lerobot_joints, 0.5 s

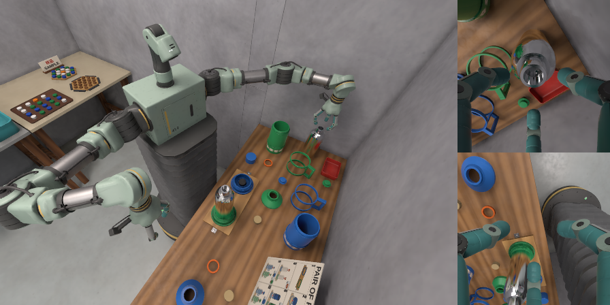R joints 114 68 -97 124 -115 121 43, 370 -329 343, 0 0 -100, -89 46 0, 61, tips 0 -39 146, 33 19 146, -34 20 146. L joints 94 62 -89 49 -131 117 44, 502 622 272, 0 0 -100, -12 99 1, 62, tips 0 39 147, 33 -20 147, -34 -19 147. Torso joints 426. Base. Camera 698 -355 1025, -42 47 -78, 71 70 4
{"right_j1.pos": 113.9, "right_j2.pos": 68.0, "right_j3.pos": -96.6, "right_j4.pos": 124.5, "right_j5.pos": -115.2, "right_j6.pos": 120.8, "right_j7.pos": 43.2, "right_grip.pos": 43, "right_thumb_x.pos": 0.0, "right_thumb_y.pos": -38.6, "right_thumb_z.pos": 146.0, "right_index_x.pos": 33.2, "right_index_y.pos": 18.9, "right_index_z.pos": 146.1, "right_middle_x.pos": -33.7, "right_middle_y.pos": 19.8, "right_middle_z.pos": 146.5, "left_j1.pos": 94.3, "left_j2.pos": 62.3, "left_j3.pos": -88.7, "left_j4.pos": 48.8, "left_j5.pos": -131.4, "left_j6.pos": 117.0, "left_j7.pos": 44.3, "left_grip.pos": 43, "left_thumb_x.pos": 0.0, "left_thumb_y.pos": 39.0, "left_thumb_z.pos": 147.0, "left_index_x.pos": 33.5, "left_index_y.pos": -19.5, "left_index_z.pos": 147.1, "left_middle_x.pos": -33.6, "left_middle_y.pos": -19.4, "left_middle_z.pos": 146.8, "t1.pos": 426.1, "forward.pos": 0.0, "left.pos": 0.0, "turn_left.pos": 0.0}

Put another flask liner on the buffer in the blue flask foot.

{"right_j1.pos": 113.9, "right_j2.pos": 68.0, "right_j3.pos": -96.6, "right_j4.pos": 124.5, "right_j5.pos": -115.2, "right_j6.pos": 120.8, "right_j7.pos": 43.2, "right_grip.pos": 43, "right_thumb_x.pos": 0.0, "right_thumb_y.pos": -38.7, "right_thumb_z.pos": 146.0, "right_index_x.pos": 33.3, "right_index_y.pos": 18.9, "right_index_z.pos": 146.0, "right_middle_x.pos": -33.7, "right_middle_y.pos": 20.1, "right_middle_z.pos": 146.4, "left_j1.pos": 88.4, "left_j2.pos": 63.3, "left_j3.pos": -85.9, "left_j4.pos": 50.3, "left_j5.pos": -128.4, "left_j6.pos": 111.4, "left_j7.pos": 47.8, "left_grip.pos": 43, "left_thumb_x.pos": 0.0, "left_thumb_y.pos": 38.6, "left_thumb_z.pos": 147.0, "left_index_x.pos": 33.6, "left_index_y.pos": -19.6, "left_index_z.pos": 147.0, "left_middle_x.pos": -33.7, "left_middle_y.pos": -19.1, "left_middle_z.pos": 146.7, "t1.pos": 426.1, "forward.pos": -0.1, "left.pos": 0.0, "turn_left.pos": 0.0}
